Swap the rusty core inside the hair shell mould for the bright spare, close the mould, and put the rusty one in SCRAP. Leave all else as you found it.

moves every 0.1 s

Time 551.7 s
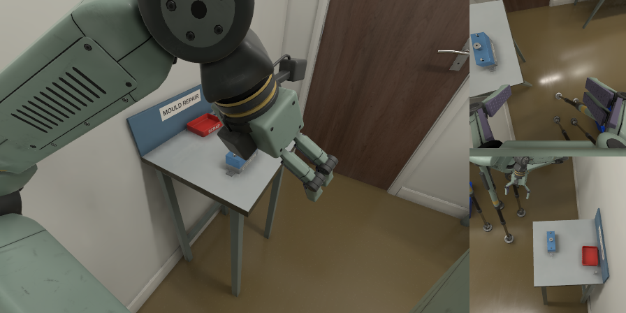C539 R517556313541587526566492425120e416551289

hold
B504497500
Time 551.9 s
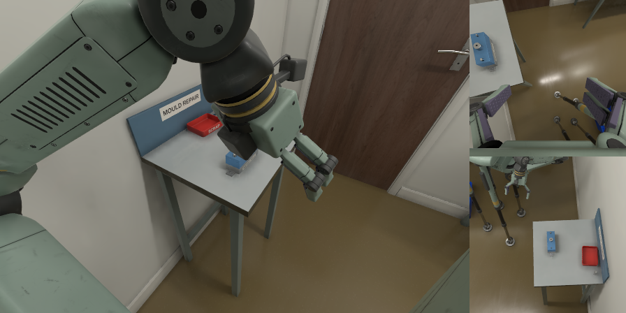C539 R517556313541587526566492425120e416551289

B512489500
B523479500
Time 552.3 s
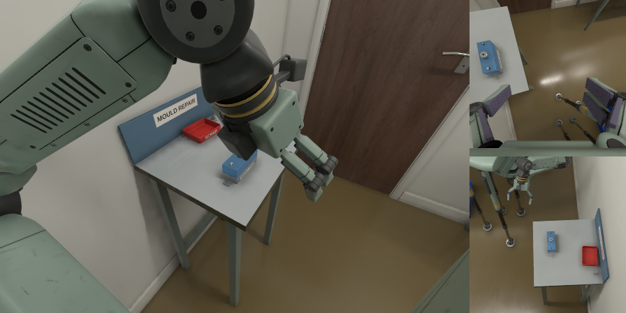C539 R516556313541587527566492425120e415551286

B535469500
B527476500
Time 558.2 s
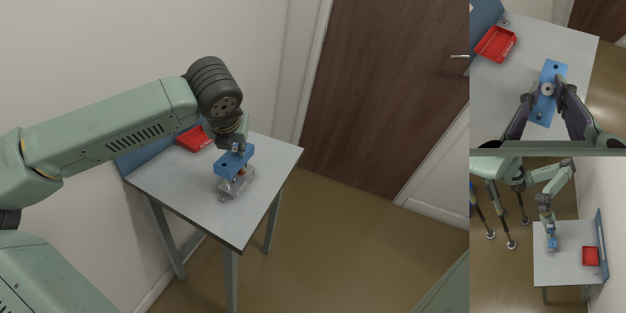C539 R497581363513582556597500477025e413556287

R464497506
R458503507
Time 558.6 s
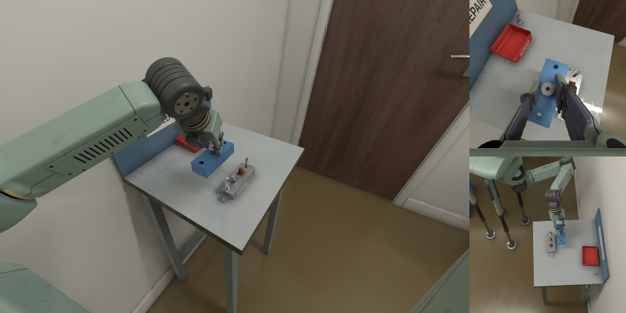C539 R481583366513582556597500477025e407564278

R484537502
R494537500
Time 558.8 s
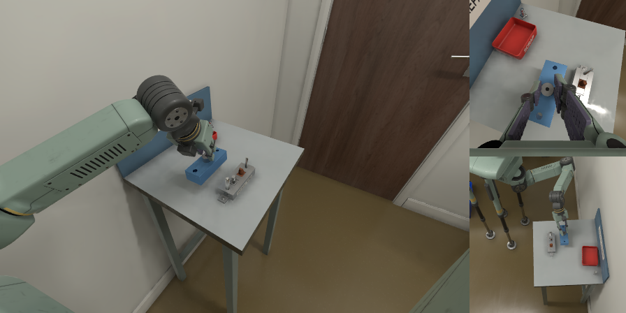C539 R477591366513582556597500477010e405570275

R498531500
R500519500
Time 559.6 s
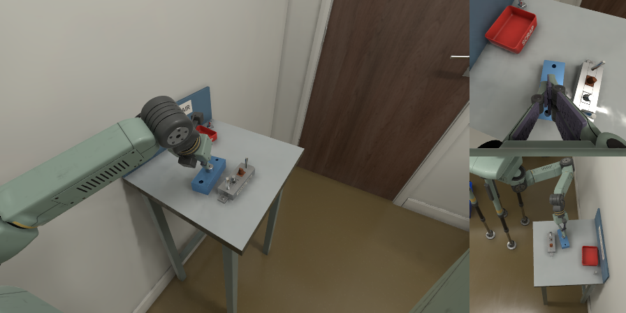C539 R477597366513582556597500477000e404573274

R512480501498506501500
R523482501495510502500
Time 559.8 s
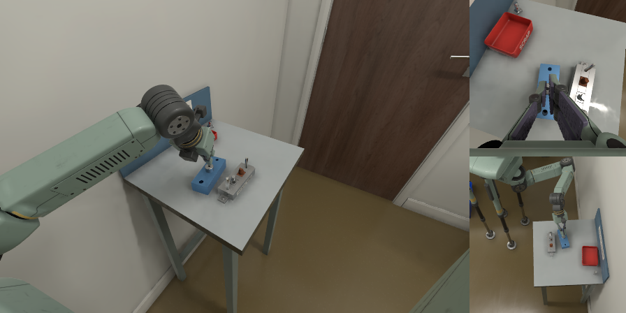C539 R480592367515583553596500472008e405571276

R536489501494513503500
R543496501494514503500
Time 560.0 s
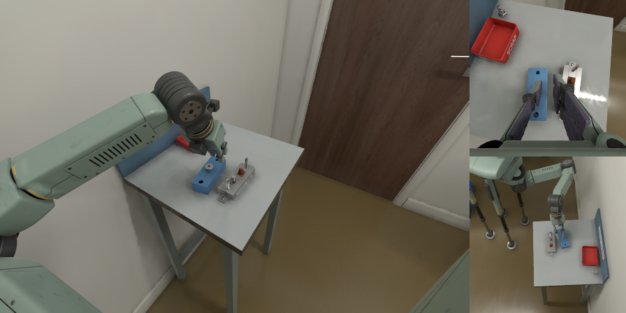C539 R488591367518586548593501463023e408567283

R542500501494514502500
R537502501495512502500
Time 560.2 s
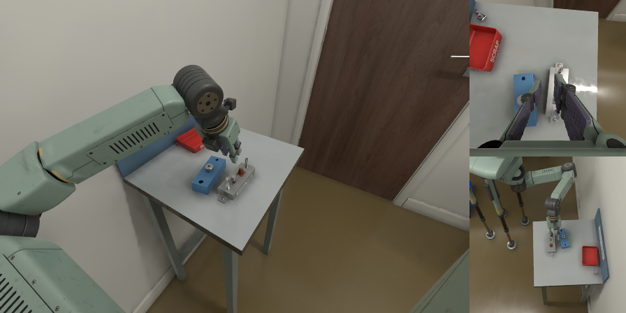C539 R497591367522588542588500453023e412564290

R526504501496508501500
R517505501497506501500
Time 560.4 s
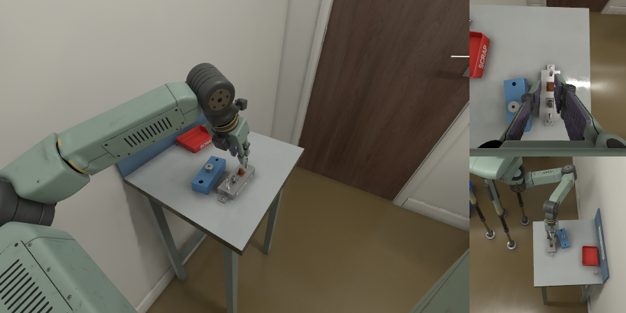C539 R502592367523590538586500449023e415563295

R508505501
R503504500500502500500
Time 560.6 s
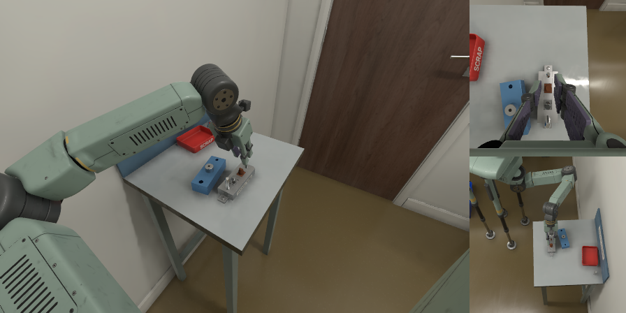C539 R503593367523590537585500447023e417563297

hold
R500501500
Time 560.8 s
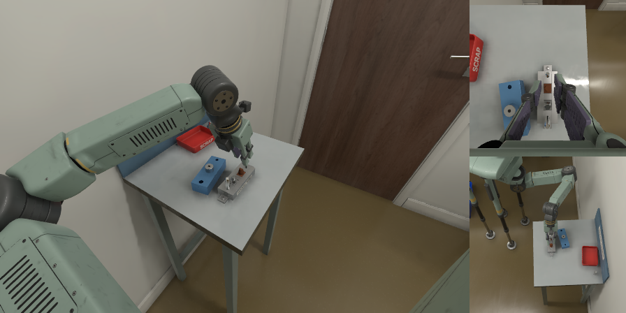C539 R503593367524590537584500447023e416564297

hold
hold
R500507500
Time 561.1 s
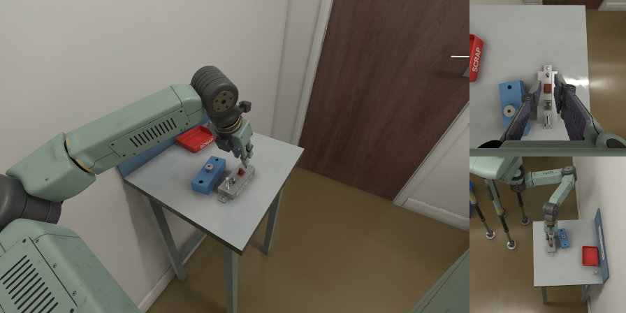C539 R503593367524590537584500447023e416564297

R500515500
R500522500
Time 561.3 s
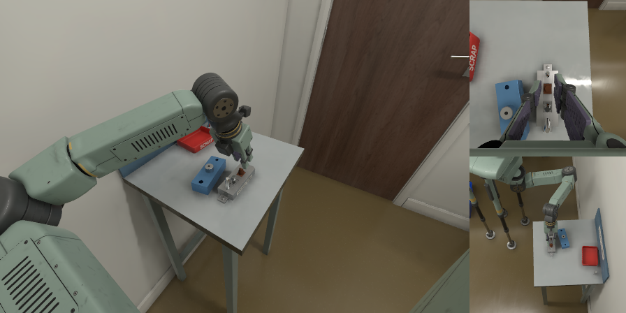C539 R503597367524590537585500447023e416565297

R500523500
R500519500
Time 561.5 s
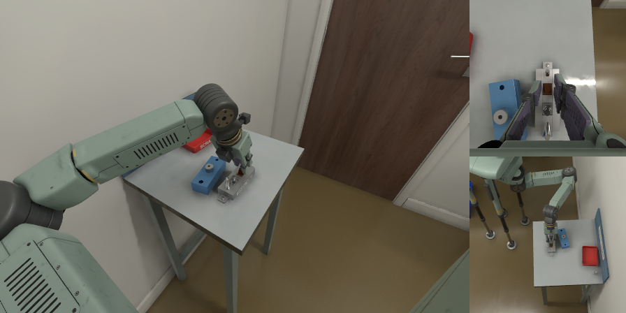C539 R503602367524590537585500447023e415568296

R500511500499500500500
R500506499
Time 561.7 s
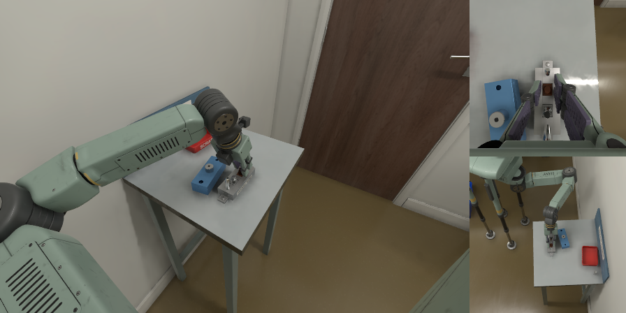C539 R503604367523590537585500447023e415569296

R500503499
hold
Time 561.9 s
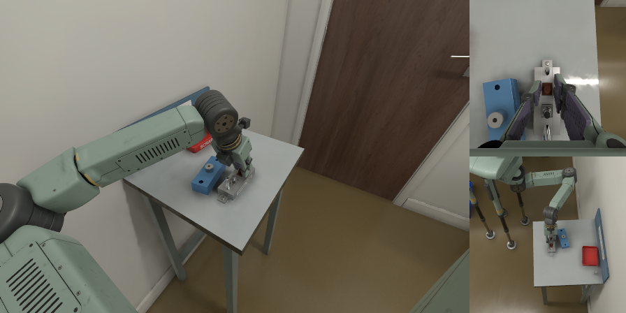C539 R503605367523590537585500447023e415569296

hold
R500500500500500500477
hold
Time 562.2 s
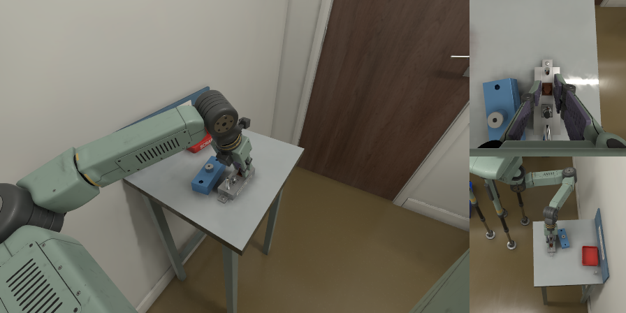C539 R503605367523590537585500447021e415569296

hold
hold
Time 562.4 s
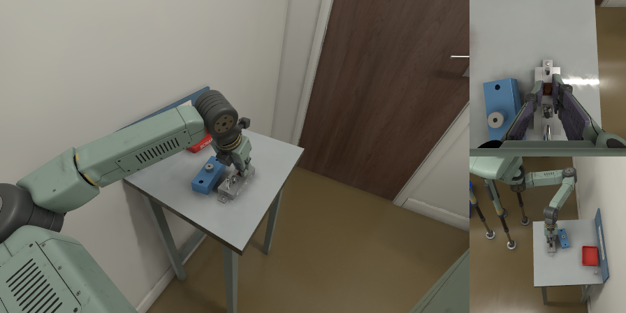C539 R503605367523590537585500447015e415569296

R500500500
hold
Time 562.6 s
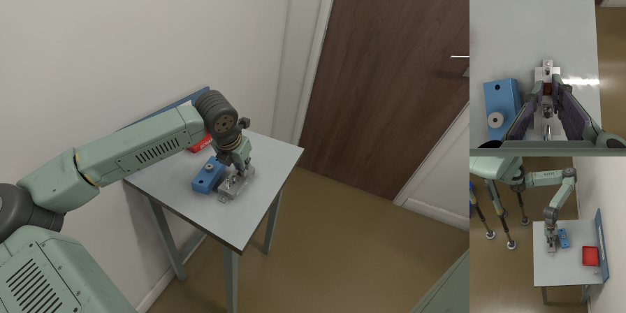C539 R503605367523590537585500447015e415569296

hold
hold
R500494500
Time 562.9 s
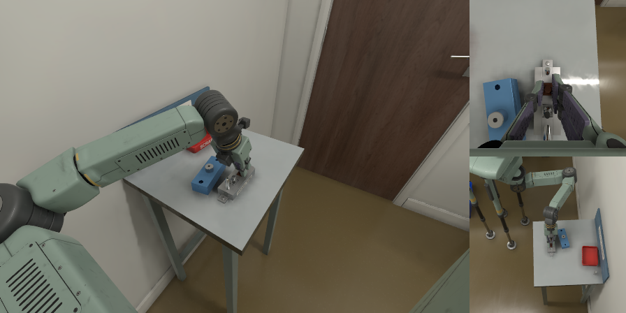C539 R503605367523590537585500447015e415569296

R500487500
R500476500e503491502
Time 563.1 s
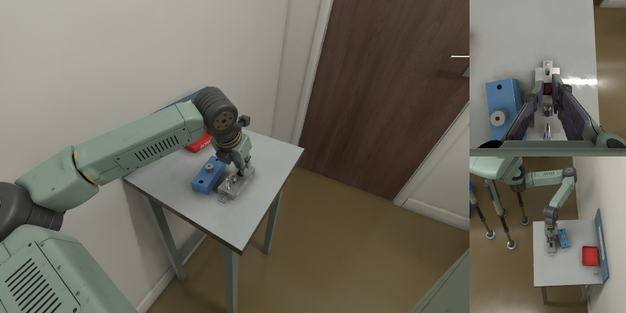C539 R503602367524590536585500447015e415568296

R499468502e505487503
R494469509500496500500e505485502
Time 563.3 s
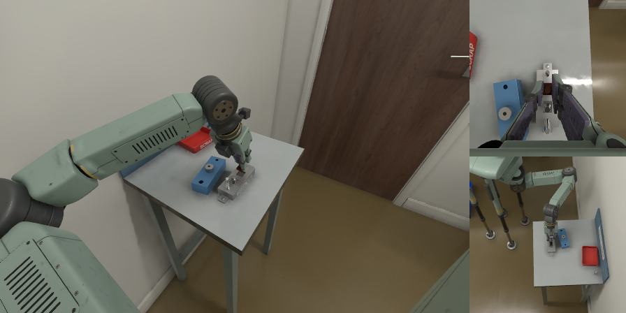C539 R503596367523590537585500447015e416566297

R488476517500493500500
R479486528500490500500
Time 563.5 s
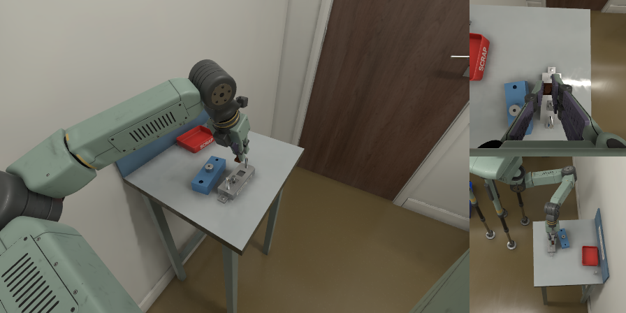C539 R500590371522590537587500451015e417563297

R473493537500488500500
R469498542501487500500
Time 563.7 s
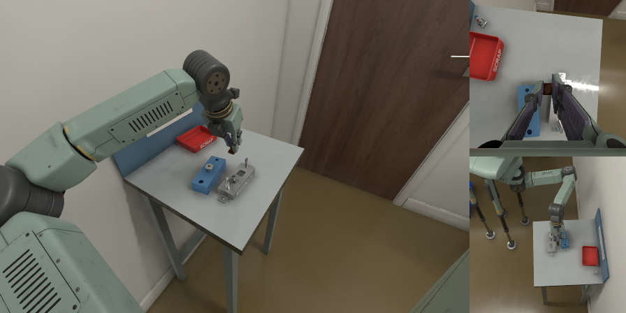C539 R495588378519590539591499458015e418561298

R468500543501487501500
R468500542501487501500
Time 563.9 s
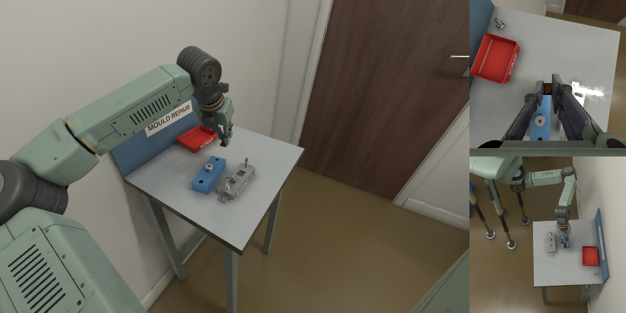C539 R488588387515590540594499467015e420560300

R468500543501486500500
R468500543501486500500
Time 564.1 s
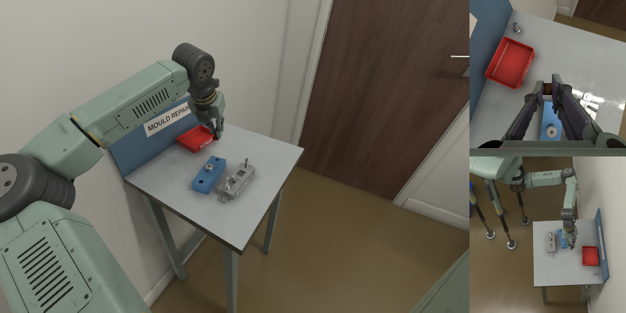C539 R481588396511590541597499476015e422560302

R468500543501487501500
R469502543501487501500
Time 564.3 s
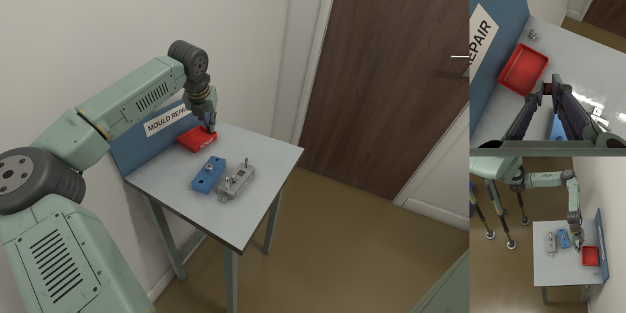C539 R475588405507590542599499486015e425559306

R470505541501487500500
R476513533501488500500
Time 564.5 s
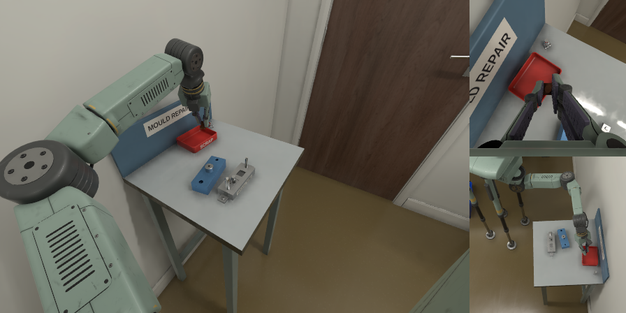C539 R468589414503590543600499495015e429559309

R482519523501490501500
R491520512501493501500
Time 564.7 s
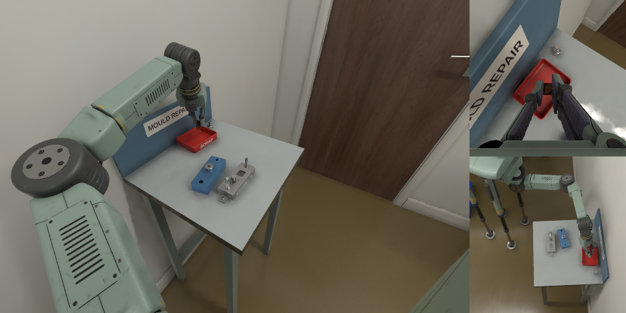C539 R464593419499590543600499502015e431560312

R497515505501496500500
R500508500500498500500
